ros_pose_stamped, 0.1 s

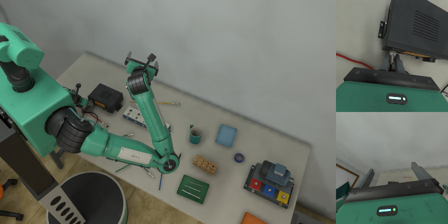R 493 -180 1518, 71 64 -31, 54 -77 -34, 110. L 418 302 846, 56 -3 -83, 25 -95 21, 17. Base. Camera -119 -868 2388, 45 39 -81, 68 -74 2
right_pose: {position: {x: 0.4934, y: -0.1805, z: 1.5183}, orientation: {x: -0.797, y: -0.147, z: -0.500, w: 0.306}}
right_gripper: {position: 0.1100}
left_pose: {position: {x: 0.4181, y: 0.3020, z: 0.8459}, orientation: {x: 0.944, y: 0.151, z: 0.287, w: 0.063}}
left_gripper: {position: 0.0170}
base: {forward: 0.0000, left: 0.0000, turn_left: 0.000}

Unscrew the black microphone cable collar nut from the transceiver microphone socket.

right_pose: {position: {x: 0.4948, y: -0.1805, z: 1.5180}, orientation: {x: -0.797, y: -0.147, z: -0.500, w: 0.306}}
left_pose: {position: {x: 0.4194, y: 0.3011, z: 0.8461}, orientation: {x: 0.899, y: 0.203, z: 0.301, w: 0.246}}
left_gripper: {position: 0.0099}
base: {forward: 0.0001, left: 0.0000, turn_left: 0.000}
